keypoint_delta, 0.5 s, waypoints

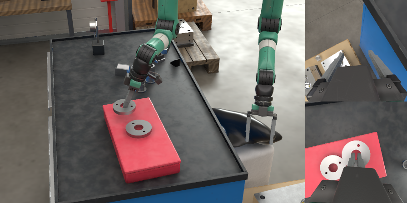R -123 977 1426, -36 93 3, 5 -1 100, 7. L 396 1096 1344, -9 88 -47, -98 0 19, 80. Base. Camera 1099, -1 56 83, 100 2 0

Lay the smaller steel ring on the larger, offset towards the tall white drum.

R533506445509501469494501498 L500500500499500501499500500 B500500500
